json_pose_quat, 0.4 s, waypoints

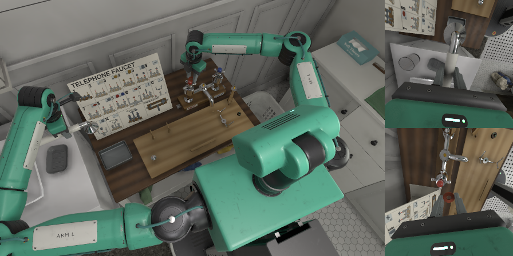R 650 -57 261, -1 0 -100, -89 -45 1, 28. L 506 498 343, 0 0 -100, -99 -13 0, 23. Base. Camera -6 270 1141, 41 -23 -88, -38 -92 7
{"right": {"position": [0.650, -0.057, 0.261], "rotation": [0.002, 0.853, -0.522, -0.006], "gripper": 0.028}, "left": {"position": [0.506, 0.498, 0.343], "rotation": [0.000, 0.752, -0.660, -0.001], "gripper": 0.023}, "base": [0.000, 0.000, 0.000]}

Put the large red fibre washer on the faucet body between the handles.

{"right": {"position": [0.690, -0.137, 0.190], "rotation": [-0.001, 0.852, -0.523, -0.004], "gripper": 0.000}, "left": {"position": [0.506, 0.498, 0.344], "gripper": 0.000}}
